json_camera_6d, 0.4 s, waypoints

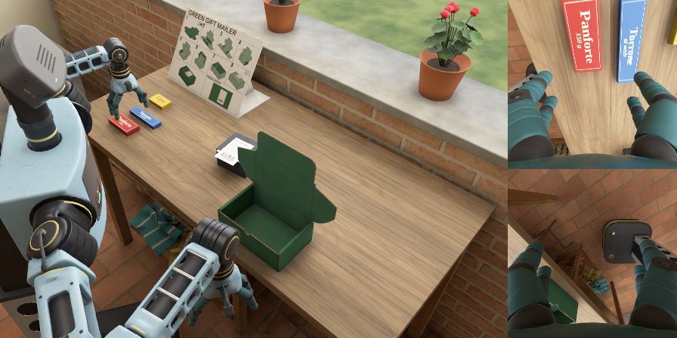R -68 287 951, 0 73 68, -96 19 -21, 112, tips 19 -66 131, 19 66 131, -19 66 131, -19 -66 131. L -439 -216 1590, 1 73 68, 76 -44 47, 99, tips 19 58 132, 19 -57 132, -19 -57 132, -19 57 132. Base. Camera 1045, 0 -72 -69
{"right": {"position": [-0.068, 0.287, 0.951], "rotation": [0.279, 0.656, -0.701, -0.960, 0.188, -0.207], "gripper": 0.112, "thumb": [0.019, -0.066, 0.131], "index": [0.019, 0.066, 0.131], "middle": [-0.019, 0.066, 0.131], "ring": [-0.019, -0.066, 0.131]}, "left": {"position": [-0.439, -0.216, 1.590], "rotation": [-0.645, -0.519, 0.561, 0.764, -0.444, 0.469], "gripper": 0.099, "thumb": [0.019, 0.058, 0.132], "index": [0.019, -0.057, 0.132], "middle": [-0.019, -0.057, 0.132], "ring": [-0.019, 0.057, 0.132]}, "base": [0.000, 0.000, 0.000]}

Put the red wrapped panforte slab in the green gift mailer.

{"right": {"position": [-0.068, 0.287, 0.951], "rotation": [0.280, 0.656, -0.701, -0.960, 0.188, -0.207], "gripper": 0.112, "thumb": [0.019, -0.066, 0.131], "index": [0.019, 0.066, 0.131], "middle": [-0.019, 0.066, 0.131], "ring": [-0.019, -0.066, 0.131]}, "left": {"position": [-0.472, -0.221, 1.628], "rotation": [-0.696, -0.490, 0.524, 0.718, -0.483, 0.502], "gripper": 0.085, "thumb": [0.019, 0.051, 0.131], "index": [0.019, -0.050, 0.131], "middle": [-0.019, -0.050, 0.131], "ring": [-0.019, 0.050, 0.131]}, "base": [0.000, 0.000, 0.000]}
